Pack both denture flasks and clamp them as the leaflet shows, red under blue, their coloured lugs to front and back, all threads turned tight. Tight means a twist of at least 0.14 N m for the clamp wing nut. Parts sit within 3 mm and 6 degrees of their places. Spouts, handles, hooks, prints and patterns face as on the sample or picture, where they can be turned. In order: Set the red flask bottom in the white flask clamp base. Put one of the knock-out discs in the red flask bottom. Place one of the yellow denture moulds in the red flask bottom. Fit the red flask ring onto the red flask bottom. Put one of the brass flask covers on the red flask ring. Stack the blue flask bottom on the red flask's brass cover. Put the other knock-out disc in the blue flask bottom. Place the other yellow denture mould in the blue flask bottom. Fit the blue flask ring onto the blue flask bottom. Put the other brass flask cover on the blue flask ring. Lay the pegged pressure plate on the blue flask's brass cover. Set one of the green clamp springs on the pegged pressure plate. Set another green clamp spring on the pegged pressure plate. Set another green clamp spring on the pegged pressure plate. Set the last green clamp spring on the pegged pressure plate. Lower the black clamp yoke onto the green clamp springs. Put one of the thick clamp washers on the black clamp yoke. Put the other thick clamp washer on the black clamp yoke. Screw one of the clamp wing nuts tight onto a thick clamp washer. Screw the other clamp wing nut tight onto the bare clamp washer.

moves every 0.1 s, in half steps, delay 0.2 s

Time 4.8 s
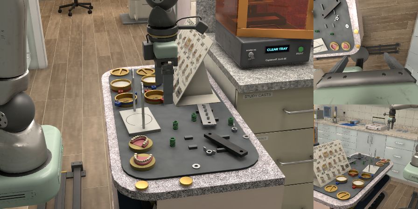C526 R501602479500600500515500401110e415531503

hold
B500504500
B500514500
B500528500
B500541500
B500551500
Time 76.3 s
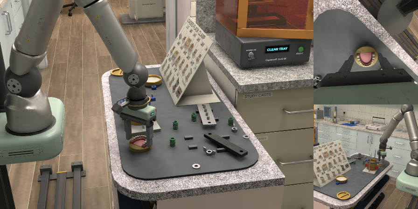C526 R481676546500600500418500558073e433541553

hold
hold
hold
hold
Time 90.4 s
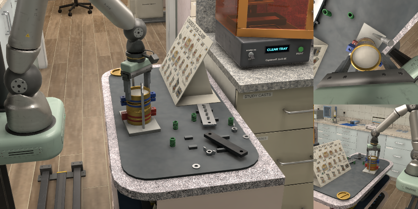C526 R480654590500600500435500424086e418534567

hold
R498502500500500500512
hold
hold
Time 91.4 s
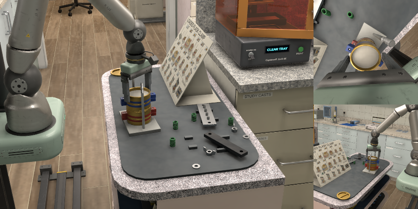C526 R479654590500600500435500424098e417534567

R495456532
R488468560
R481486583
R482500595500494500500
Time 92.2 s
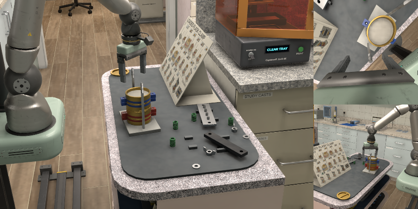C526 R474646616500600499442500419098e417534573

R480518599500442498492
R480518599502442498500
R480516599502442498483
R480516599500442498500
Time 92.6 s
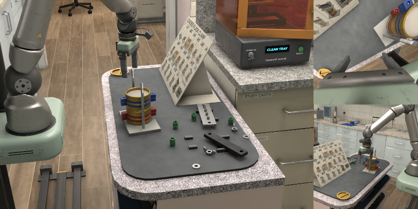C526 R469650637501600499481499402090e426538581

R478518599500442498482
R480518599502442498500
R480516599502442500482
R480516599500444500500
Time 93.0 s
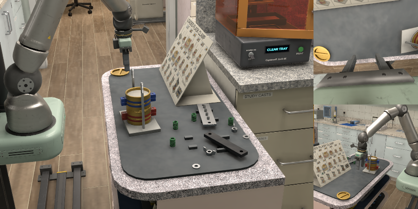C526 R464654659502600500526500403055e434546592

R480518599502444498488e536548555
R480518599502442498500e532552555
R480516597502442498500e526556561
R478518599502442498500
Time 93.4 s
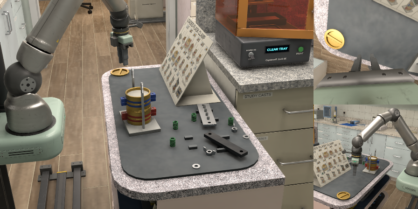C526 R460657681502600502565500424025e442557605

R480518597502444498500
R481522587502450500500
R483524571502458500500
R490524546502470500500
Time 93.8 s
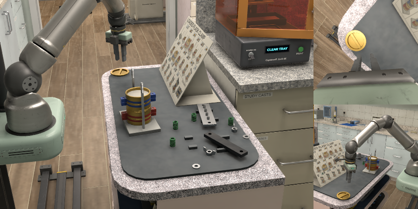C526 R455661703502600503591500459025e445570619

R497522522502484498500
R500512506502494498500
R500504500
hold
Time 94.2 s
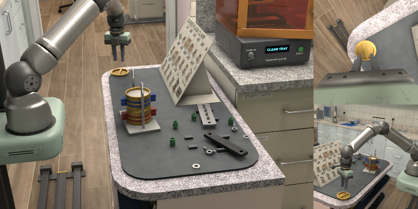C526 R453666712502600505597500477025e445576624

hold
R500500500
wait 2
R500506500500494500500
R498514500500488500500
R498528498500486500500
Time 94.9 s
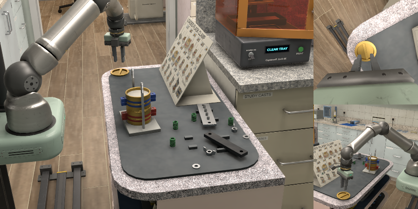C526 R453667712502600505597500478025e445576624

R498538498500484500500
R500544498500488500500
R500544500
R500536500
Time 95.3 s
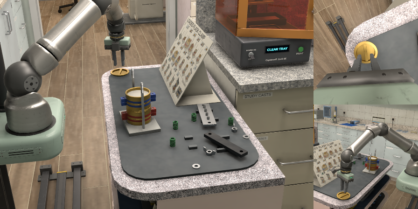C526 R453673711501600505599500489025e447580625

R500522500
R500510500
hold
R500500500
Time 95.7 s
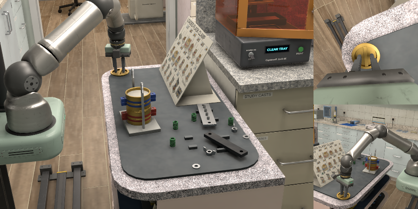C526 R453680711501600505599500490025e447583627

R500500500500500500475
hold
hold
hold
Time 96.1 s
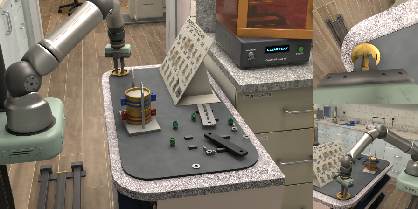C526 R453680711501600505599500489010e447583627

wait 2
R500484500e504498494
R500464498500504500500
R506436488500512500500
R509416476500518500500
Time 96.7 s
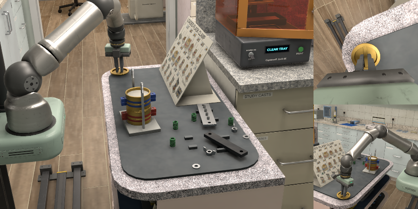C526 R453677711501600505599500488010e448581626

R520418455500522500500
R531432433500524502500
R537452415500524502500
R540468407500524500500
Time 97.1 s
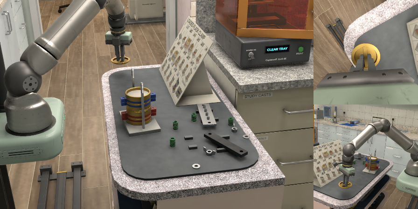C526 R457660702502600505596500473010e447568615

R542478406498524500500e503454426
R542482404498524500500
R544484402500524500500
R542482404500524500500
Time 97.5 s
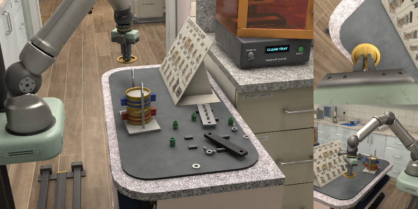C526 R466655681502600504589500455010e447557598

R542484404500522500500
R540484403500522500500
R540482401498524500500
R540482401498524500500
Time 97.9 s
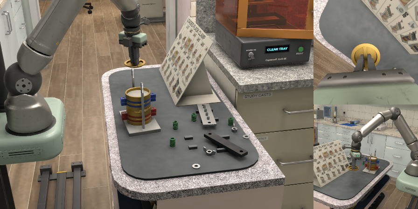C526 R476651659503600505580500440010e443548584

R538482401500524502500e478476445
R536482401500524502500e476478447
R532482401500524500500e470478455
R528482401498524498500
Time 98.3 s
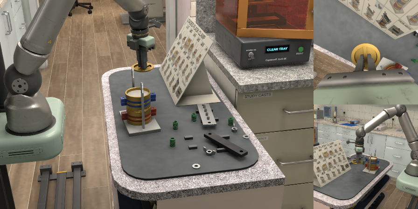C526 R485647637503600504567501426010e437543572

R526482397498524500500
R520480397500524500500
R510480396500524500500
R496480400500524500500
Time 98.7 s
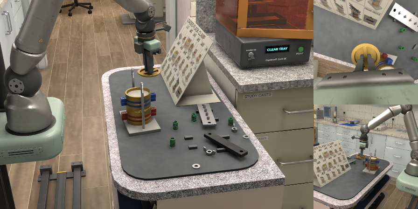C526 R491644615504600503552500415010e428538564

R475482413500522500500
R455488428498520500500
R450508448498518500500
R459528464500516502500
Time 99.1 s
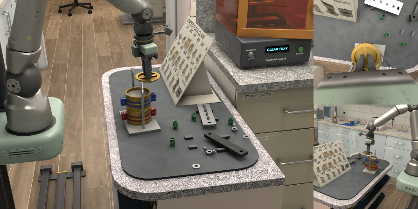C526 R486640595505600502537500407010e414533562

R477534481500512502500
R490530492500508500500
R498518498
R500506500
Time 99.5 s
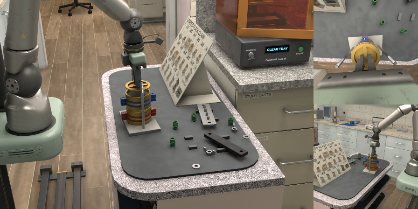C526 R480647590505600502528500404010e411532562

hold
hold
hold
R500500502500502500500
R502504502498504502500
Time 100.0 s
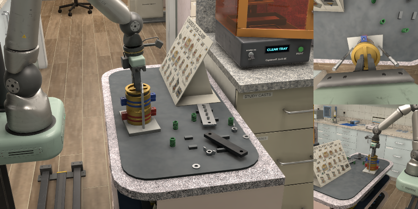C526 R480648590505600502527500404010e412532562

R502506502
R500508500
R498510500
R500510500
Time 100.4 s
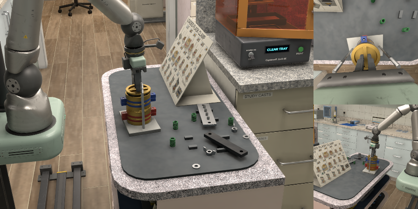C526 R480649590504600501526500403010e414533561

R500506500
R500502500
hold
hold
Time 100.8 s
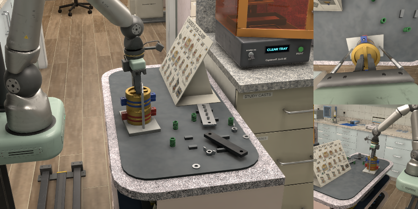C526 R480651590504600501526500403010e415533561

R500498500
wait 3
R500500500500500500513
hold
hold
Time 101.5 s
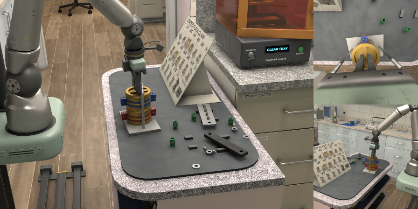C526 R480651590504600501526500403013e415533561

hold
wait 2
R500486500
R502472500500498500500
R512462502500488500500
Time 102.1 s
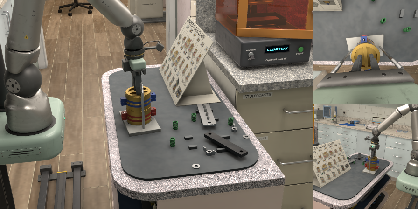C526 R480650590504600501526500403023e414533561

R524462503500478500500
R542478504500470502500
R554496506500466502500
R562510508500466502500
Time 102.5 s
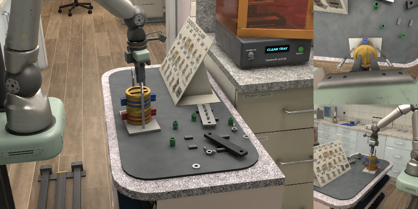C526 R485642591503600501540500408023e415533561

R558516508500466500507
R560520506500464500500
R558522508500464500516
R556522508498466500500
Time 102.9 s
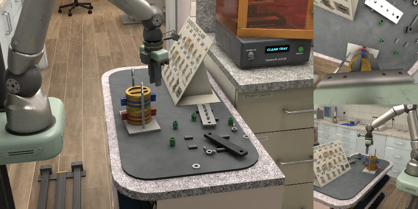C526 R499646592502600502563500423030e429538557

R556522506498466500509
R556524506500466500500
R558524508500466500509
R558522508500466500500
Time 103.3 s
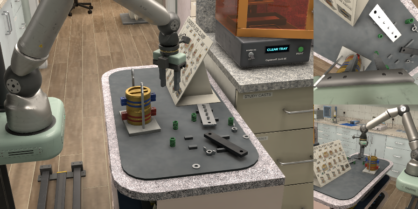C526 R511651594501600502582500442048e443546554

R556524506500466500508e554544488
R556524506498466498500e552546490
R558524506498466498500e548548496
R556524508500464500500e546548502
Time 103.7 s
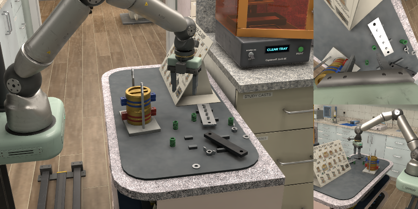C526 R524656596500600501594500466065e456556552

R556524506500466500500e546550504
R554528504498466500500
R548530506498468500500
R534530505500476498500
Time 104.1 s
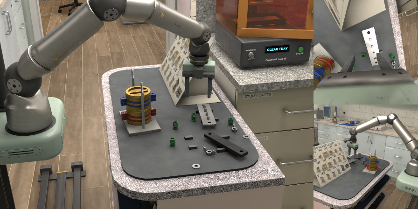C526 R536662597499600500600501492065e466568553

R516524503500486498500
R506514500
R502504500500498500500
hold
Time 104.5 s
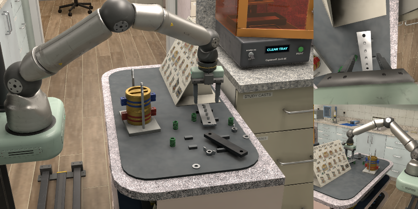C526 R541667598500600500600500505065e470573554

hold
hold
R498512502
R498524502
R498538502
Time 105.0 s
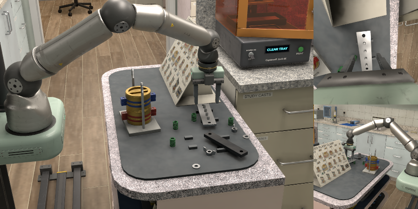C526 R541668598500600500600500505065e470574554

R500546500
R500540500
R500526500
R498512500
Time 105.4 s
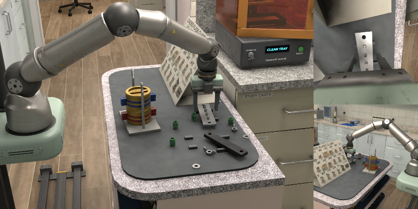C526 R541677598500600500600500505065e473578555

hold
R500500500
R502500500500498500472
hold
hold
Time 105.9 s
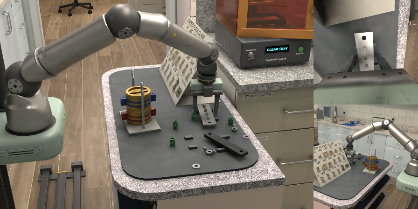C526 R541678598500600500600500505065e473578555

hold
hold
hold
R498484500
R496464500
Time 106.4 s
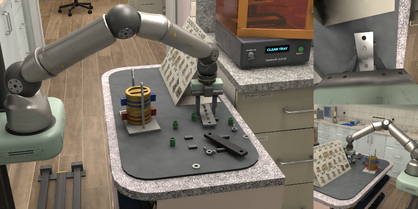C526 R541678598500600500600500506046e473578555

R480440497500498498500
R460426496500494500500
R440420496500492500500
R426428495500492500500e439430478
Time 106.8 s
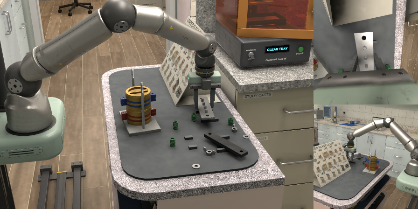C526 R536667598500600500600500508046e467570553

R418434493500492500500e433432477
R414438493500492502500e429434483
R412442493500492502500
R410442493500492502500
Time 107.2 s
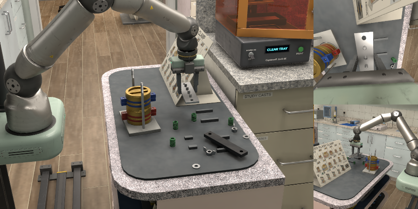C526 R519652596501600500599499514046e452554548

R410442493500490502500
R412442495500490500500
R412442493500492500500
R412444493500492502500
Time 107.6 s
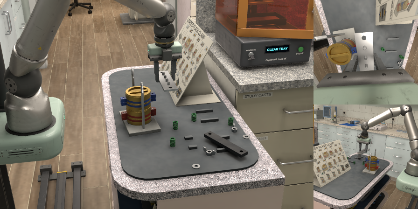C526 R499639595501600500598499521046e432540548

R420458495500492502500
R432476495498494502500
R456498496
R478514497500498500500
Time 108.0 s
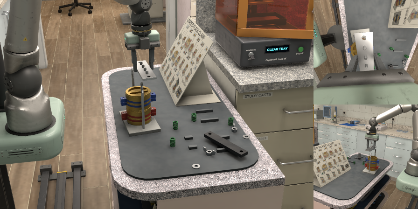C526 R482631593500600500597500526046e409532558

R492512498
R498504502
hold
hold
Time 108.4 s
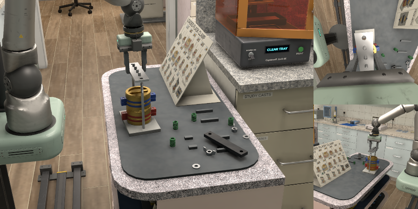C526 R479633593500600500596500527046e406531560

hold
hold
R500502498500498500500
R500504498
R500506498
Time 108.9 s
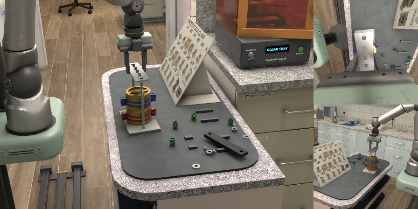C526 R479633593500600500596500527046e406531559

R500508500
R500508500
R500508500
R500508500
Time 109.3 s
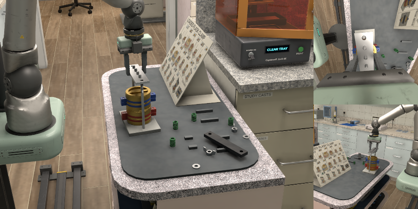C526 R479635592500600500596500528046e408531558

R500508500
R500508500
R500508500
hold
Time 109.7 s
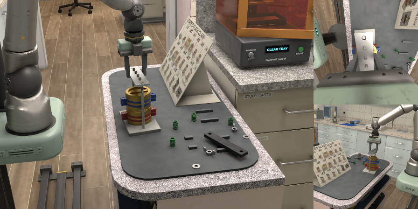C526 R479637592500600500596500528046e410532557

hold
hold
R500506500
R500514500
R500524500e525508481
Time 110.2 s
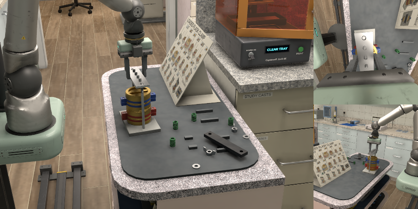C526 R479638592500600500596500528046e411532556

R500530500
R500532500
R500532500
R500526500
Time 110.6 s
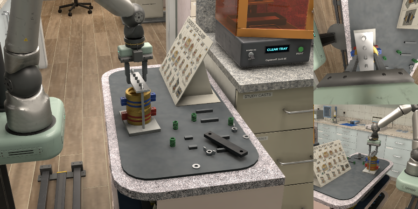C526 R479644592500600500596500528046e416534553

R500516500
R500508500
R500504500
hold
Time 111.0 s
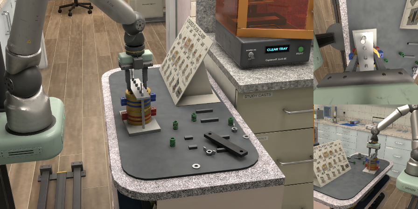C526 R479649592500600500596500528046e420535551

hold
R500500500500500500511
hold
hold
hold
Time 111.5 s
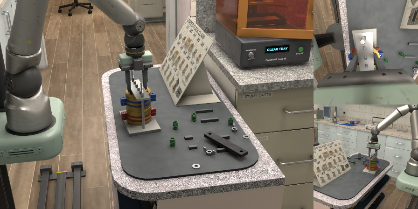C526 R479649592500600500596500528057e420535551

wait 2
R500484500
R500466498
R510456494
R524458489
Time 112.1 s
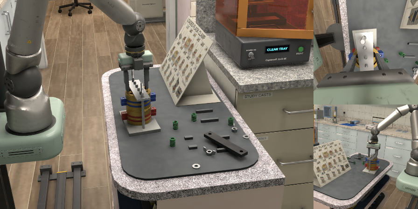C526 R479647592500600500596500528057e417534552

R551476476
R573500463500500500489
R586522457
R586536459500498500484
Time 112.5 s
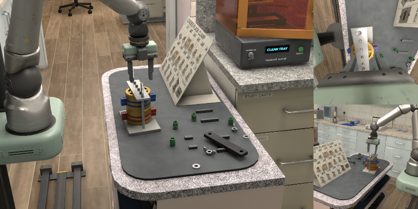C526 R487640588500600500596500528057e422536548

R582552461
R571568465
R551578476
R533582485e557548482
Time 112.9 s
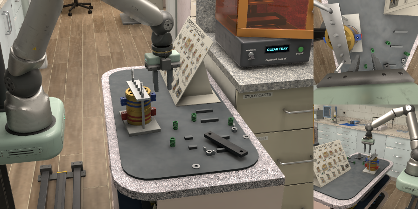C526 R506650580499600500596500529035e440547540

R516566493
R504544498
R500520500
hold
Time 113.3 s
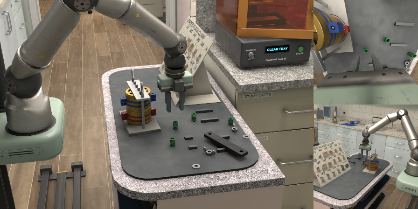C526 R512665577500600500596500529035e449555538

hold
hold
hold
R500512502
R498524502
